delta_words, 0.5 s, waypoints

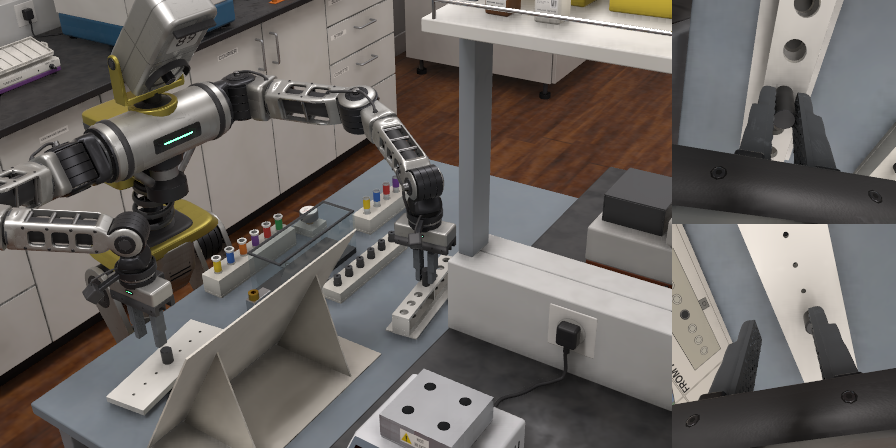R -393 946 1252, 0 100 0, -81 0 58, 40. L 112 998 1467, 0 100 0, -87 0 50, 15. Base. Camera 1071, -3 51 86, 100 7 0

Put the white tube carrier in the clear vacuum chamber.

R right 0 L left 132 up 106 away 74 cw 3 close 6 B500500500
